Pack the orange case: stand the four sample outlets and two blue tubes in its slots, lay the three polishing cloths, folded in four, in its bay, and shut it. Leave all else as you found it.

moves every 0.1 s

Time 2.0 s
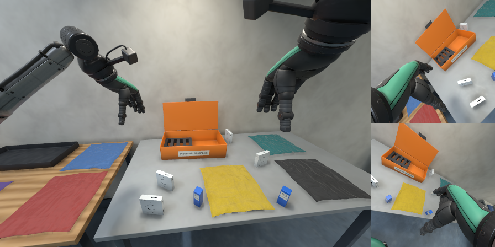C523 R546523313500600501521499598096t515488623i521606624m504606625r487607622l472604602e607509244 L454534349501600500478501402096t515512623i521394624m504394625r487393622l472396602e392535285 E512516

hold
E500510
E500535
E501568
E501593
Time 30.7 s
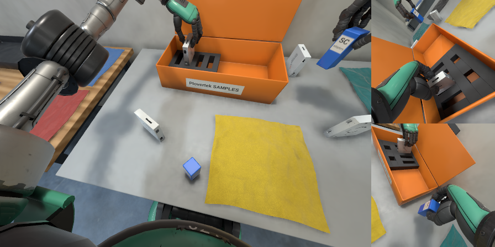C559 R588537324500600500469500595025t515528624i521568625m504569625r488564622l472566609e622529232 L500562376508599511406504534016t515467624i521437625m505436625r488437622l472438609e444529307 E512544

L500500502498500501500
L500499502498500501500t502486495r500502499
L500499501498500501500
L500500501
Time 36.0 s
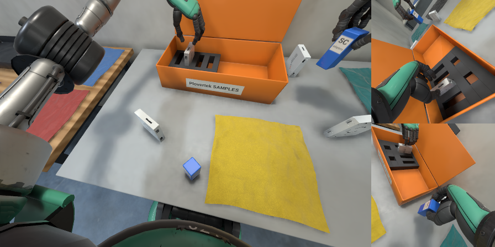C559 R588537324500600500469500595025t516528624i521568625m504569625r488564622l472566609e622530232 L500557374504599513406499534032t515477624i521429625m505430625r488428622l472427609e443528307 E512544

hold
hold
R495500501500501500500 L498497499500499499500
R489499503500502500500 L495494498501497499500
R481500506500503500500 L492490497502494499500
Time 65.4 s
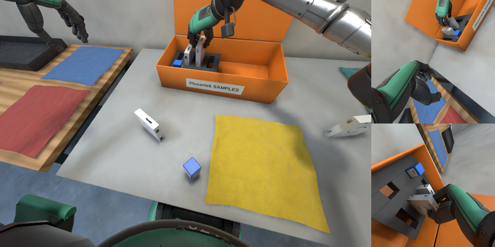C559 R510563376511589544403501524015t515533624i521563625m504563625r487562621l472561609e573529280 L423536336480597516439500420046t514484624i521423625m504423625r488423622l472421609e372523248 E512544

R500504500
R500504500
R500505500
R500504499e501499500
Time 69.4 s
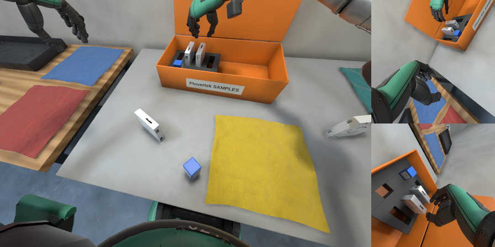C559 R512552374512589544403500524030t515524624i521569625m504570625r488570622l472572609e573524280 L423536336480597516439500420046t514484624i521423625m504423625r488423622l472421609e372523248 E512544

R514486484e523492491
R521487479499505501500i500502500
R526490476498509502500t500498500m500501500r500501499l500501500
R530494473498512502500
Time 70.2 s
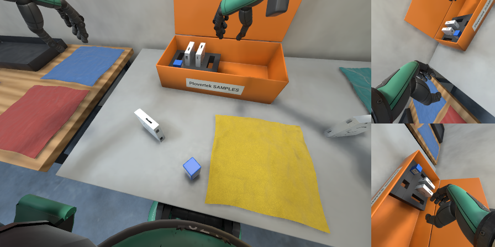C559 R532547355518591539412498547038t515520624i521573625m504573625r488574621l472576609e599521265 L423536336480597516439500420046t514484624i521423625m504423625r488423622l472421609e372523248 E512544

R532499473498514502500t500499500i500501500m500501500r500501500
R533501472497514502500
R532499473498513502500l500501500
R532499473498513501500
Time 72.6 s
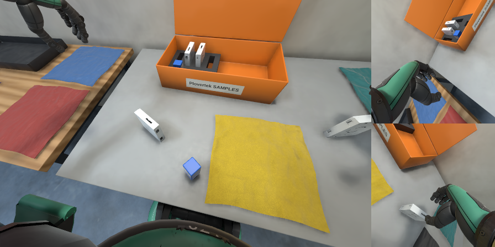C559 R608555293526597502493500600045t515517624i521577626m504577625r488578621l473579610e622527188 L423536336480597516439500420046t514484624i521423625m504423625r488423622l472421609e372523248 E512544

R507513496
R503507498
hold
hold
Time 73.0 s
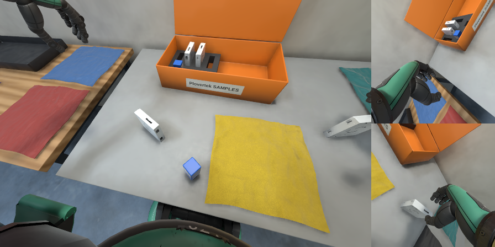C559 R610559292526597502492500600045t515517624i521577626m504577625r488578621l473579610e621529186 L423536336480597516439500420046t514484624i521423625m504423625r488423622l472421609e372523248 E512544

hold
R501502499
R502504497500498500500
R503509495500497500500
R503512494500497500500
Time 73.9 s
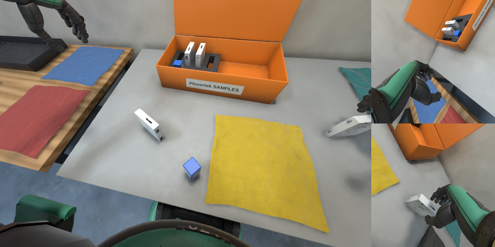C559 R611566290526597503488500599045t515517624i521577626m504577625r488578621l473579610e619529182 L423536336480597516439500420046t514484624i521423625m504423625r488423622l472421609e372523248 E512544

R500512500
R500509500
hold
R500501500
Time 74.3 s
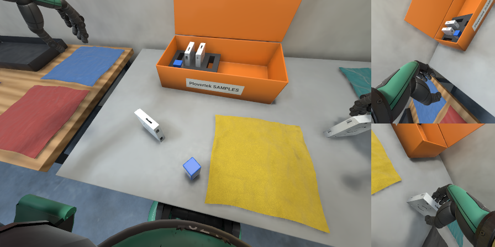C559 R611571290526597503488500599045t515517624i521577626m504577625r488578621l473579610e619529181 L423536336480597516439500420046t514484624i521423625m504423625r488423622l472421609e372523248 E512544

hold
Rt500501500i500499500m500499500r500495500l500496500
Rt501505500i500497500
Rt500502500m500498500r500499500l499500500
Rt500503500r500499500l500499500
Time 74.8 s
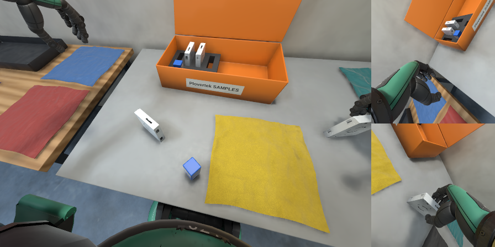C559 R611571290526597503488500599040t515520624i521574626m504575625r488574621l472577610e619529181 L423536336480597516439500420046t514484624i521423625m504423625r488423622l472421609e372523248 E512544

Rt501509498i500495499m500497499
Rt500501500i500499500m501500500
Rt500505500i500496500m500498500
Rt499497501i500501500
Rt500501500i500497500m500495500r500496500l500497500
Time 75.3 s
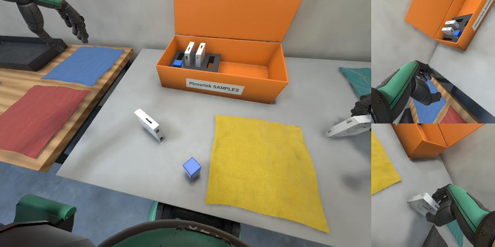C559 R611571290526597503488500599032t515525624i521571625m504573625r488573621l473575610e619529181 L423536336480597516439500420046t514484624i521423625m504423625r488423622l472421609e372523248 E512544

Ri500499500m501500500l500496500
Rt500506499i500496500m501500500
Rt500499500i499500500m500500501
Rt500505499i500497499m499497499
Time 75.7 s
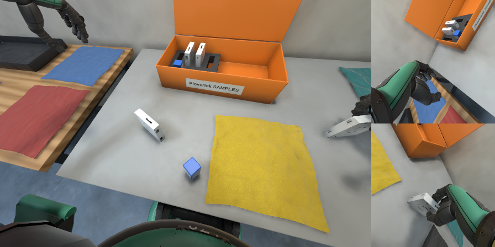C559 R611571290526597503488500599029t515526624i521569625m504571626r488569621l473572610e619529181 L423536336480597516439500420046t514484624i521423625m504423625r488423622l472421609e372523248 E512544

Rt500498501i500501500m499498500
Rr500497500l500497500
Rt500502500i500498500m500499500
Rt500501500i500499500m500498500r500499500l500499500
Rt500503499m500499500r500500501l500499500
Rt501509498i500497499m500498499
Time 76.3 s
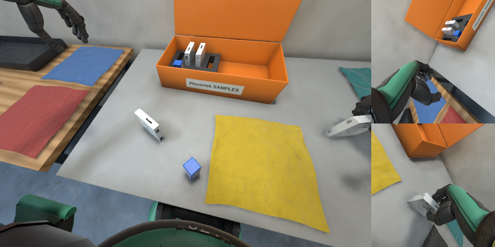C559 R611571290526597503488500599025t515527624i521567625m504568625r488567621l473569610e619529181 L423536336480597516439500420046t514484624i521423625m504423625r488423622l472421609e372523248 E512544

Rt500501500i500501500m501500500
Rt500504500i500498500m500498500r500499500
Rt501509498i500494499m500497500r500498499l500499500
Rt501513496i500492498m500495499r500500499l500500499
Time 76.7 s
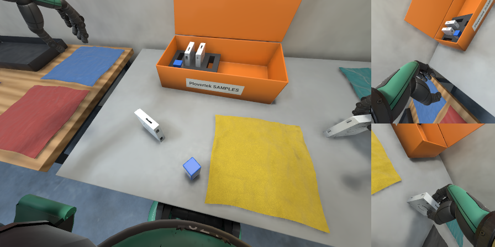C559 R611571290526597503488500599018t516533623i521565625m504566625r488566622l472568610e619529181 L423536336480597516439500420046t514484624i521423625m504423625r488423622l472421609e372523248 E512544

Rt499494501i500501500m500500501
Rt499498501i499500500r500496500l500496500
Rt500506499i500497500m500499500
Rt501515496i500493499m500496499r500499500l500499500
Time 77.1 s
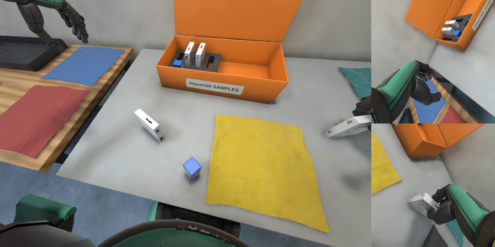C559 R611571290526597503488500599019t515532624i521565625m504566626r488564622l472565609e619529181 L423536336480597516439500420046t514484624i521423625m504423625r488423622l472421609e372523248 E512544

Rt501514495i500493498m500496498r500498499l500498500
Rt501514495i499491497m500495498r500497499l500497500
Rt501513496i499490497r500497499
hold
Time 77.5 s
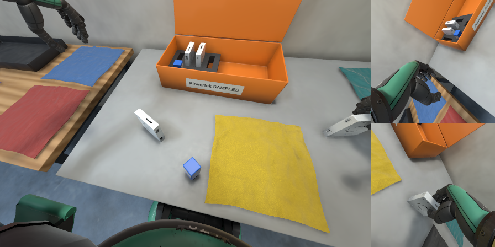C559 R611571290526597503488500599015t516534623i520565625m504564625r488563621l472562609e619529181 L423536336480597516439500420046t514484624i521423625m504423625r488423622l472421609e372523248 E512544

hold
Rm500497499
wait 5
R500495499
R500490500
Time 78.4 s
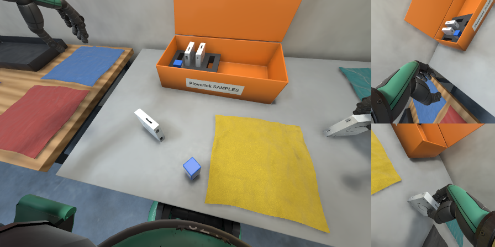C559 R611571290526597503488500599015t516534623i520565625m504564625r488563621l472562609e619529181 L423536336480597516439500420046t514484624i521423625m504423625r488423622l472421609e372523248 E512544

R499482501
R497477504500499500500
R493474510500496500500t500513495r500499500
R489473516499493500500
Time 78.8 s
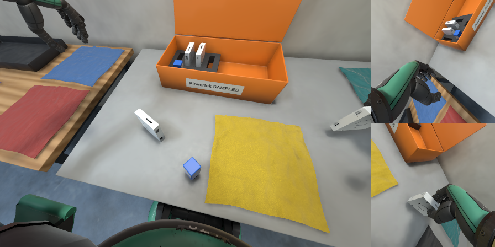C559 R610562291526597504486500599015t516534623i520565625m504564625r488563621l472562609e620528184 L423536336480597516439500420046t514484624i521423625m504423625r488423622l472421609e372523248 E512544

R486474522499492500500
R483475525500491500500
R482476525500491501500
R483476525500490500500
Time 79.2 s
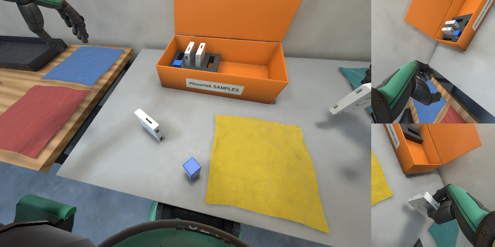C559 R604553299525597506476500597015t515534623i520565625m504564625r487563621l472562609e624526197 L423536336480597516439500420046t514484624i521423625m504423625r488423622l472421609e372523248 E512544

R483476525501490500500
R482476526501490500500
R482477525500491500500
R481478525500491500500t499513496m501497499
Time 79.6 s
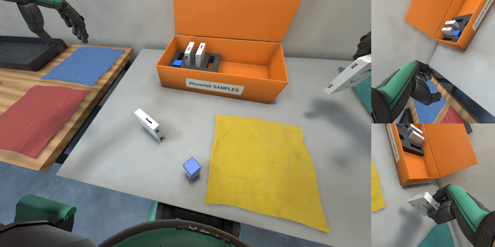C559 R597544310524597509463500593015t515534623i520565625m504564625r487563621l472562609e625524211 L423536336480597516439500420046t514484624i521423625m504423625r488423622l472421609e372523248 E512544

R479483525500490500500e497490533
R476490525501489500500e495490531
R473496524501489500500e494491529
R471499523500489501500
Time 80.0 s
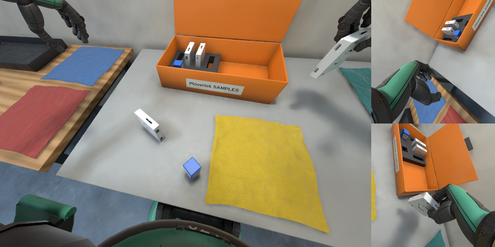C559 R588538320523597513450500587015t515534623i520564625m504564625r487564621l472562609e623520224 L423536336480597516439500420046t514484624i521423625m504423625r488423622l472421609e372523248 E512544

R470500524500489501500
R470501524500489500500
R470500524501489500500
R470500524501489500500
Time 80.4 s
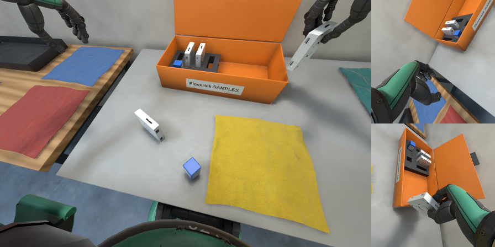C559 R574538331520597516436501577015t515534623i520564625m504564625r487564621l472562609e619519237 L423536336480597516439500420046t514484624i521423625m504423625r488423622l472421609e372523248 E512544

R470500524501489500500
R469500524500489500500
R470500524500489501500e482495529
R470500524500489501500
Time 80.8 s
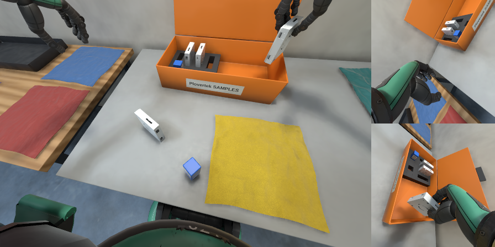C559 R562538342517597518424501566015t515534623i520564625m504564625r487564621l472562609e613518249 L423536336480597516439500420046t514484624i521423625m504423625r488423622l472421609e372523248 E512544

R470499523501489500500
R469500523501489500500
R470500524501489500500
R470500524500489500500
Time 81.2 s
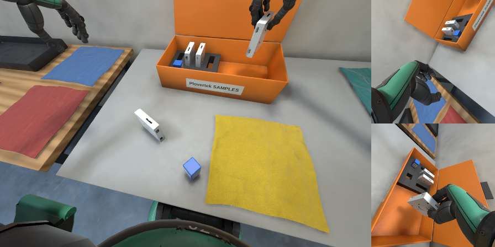C559 R550538351514597521415500553015t515534623i520564625m504564625r487564621l472562609e603517261 L423536336480597516439500420046t514484624i521423625m504423625r488423622l472421609e372523248 E512544

R470500524500488500500
R470500524501489500500
R470500524501489501500e465497523
R470499524501489501500e461495522
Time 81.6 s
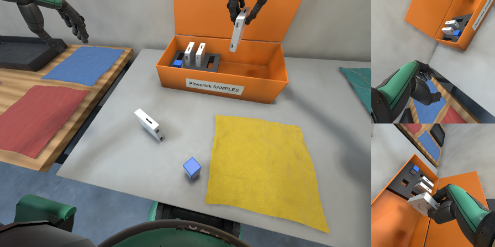C559 R539538360511597523409500541015t515534623i520564625m504564625r487564621l472562609e590517272 L423536336480597516439500420046t514484624i521423625m504423625r488423622l472421609e372523248 E512544

R471499524501489500500
R471502523501489500500
R475506521501490500500
R480513516500493500500
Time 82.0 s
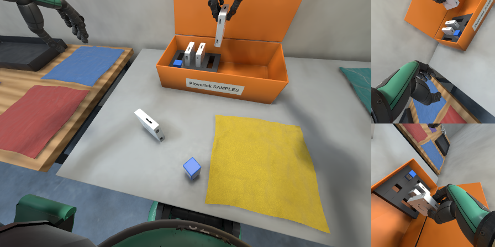C559 R525540371506597524403500524015t515534623i520564625m504564625r487564621l472562609e570515280 L423536336480597516439500420046t514484624i521423625m504423625r488423622l472421609e372523248 E512544

R489524509500496500500
R496531504
R501533501
R501528499
